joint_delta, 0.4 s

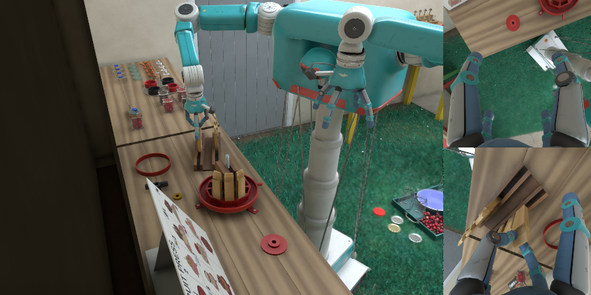R joints 70 72 -92 113 -96 71 -79, 370 -348 989, -11 -10 -99, 72 -70 -1, 2, tips 0 -7 122, 85 0 117, 0 8 123, -84 0 118. L joints 87 68 -61 114 -74 99 -23, 399 242 1245, 1 1 -100, 0 -100 -1, 126, tips 0 73 123, 73 0 123, 0 -73 123, -73 0 123. Torso joints 601. Base. Camera 1166 615 1664, -58 -61 -53, -71 70 -3

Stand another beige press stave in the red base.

R542389502557500536708498t500515490i494500504m500477483r505500503 L501500500501500500501500 B500500500
